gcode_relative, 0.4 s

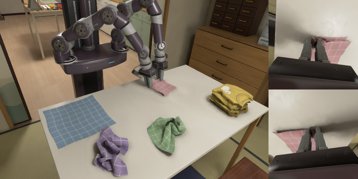R 368 228 802, 12 20 -97, -97 -20 -16, 16. L 342 338 802, 17 1 -98, 96 20 17, 16. Base. Camera 1132 -415 1420, -68 47 -56, 55 84 4

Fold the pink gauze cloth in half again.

T1 G91 G1 X-16.1 Y-2.9 Z1.5 A-1.0 B3.2 C0.0 S16.4
T2 G91 G1 X-15.4 Y-3.6 Z0.8 A-0.9 B3.1 C0.0 S20.7
